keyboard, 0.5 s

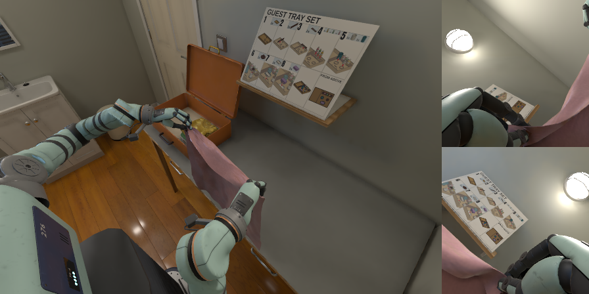R 59 431 258, 44 74 51, 48 -67 57, 0, tips 19 37 103, 18 46 106, 5 40 103. L -141 433 515, 67 74 1, -74 67 -1, 0, tips 15 -41 102, 20 -50 106, 3 -44 104. Base. Camera 836, -5 72 69, 100 7 0

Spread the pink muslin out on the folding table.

R> a1 s1 L> a1 s1 B -57 4 2.9
